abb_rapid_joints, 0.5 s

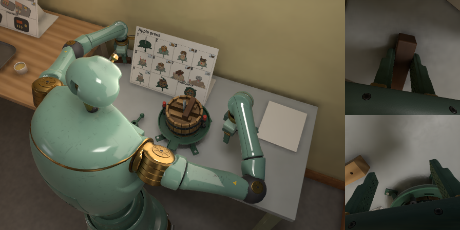R joints 62 65 -45 116 129 -133 6, 438 -345 942, 1 0 -100, -100 6 -1, 78. L joints 79 37 -79 46 107 -93 -23, 611 398 787, -1 1 -100, -86 -51 1, 23. Torso joints 277. Base. Camera -188 -516 2015, 44 33 -84, 58 -82 -2
T_ROB_R: MoveAbsJ [62.0,64.9,-44.6,115.7,129.1,-132.9,5.9], vmax, fine, tool0;
T_ROB_R: g_MoveTo 77.7;
T_ROB_L: MoveAbsJ [78.9,37.3,-78.8,46.1,106.6,-93.2,-23.2], vmax, fine, tool0;
T_ROB_L: g_MoveTo 23.0;
Set_torso [276.7];
Set_base [0.0,0.0,0.0];

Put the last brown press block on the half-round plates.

T_ROB_R: MoveAbsJ [46.2,68.3,-31.8,113.4,121.8,-127.9,-18.8], vmax, fine, tool0;
T_ROB_L: MoveAbsJ [84.4,41.1,-78.7,53.4,111.4,-101.8,-16.2], vmax, fine, tool0;
T_ROB_L: g_MoveTo 0.0;
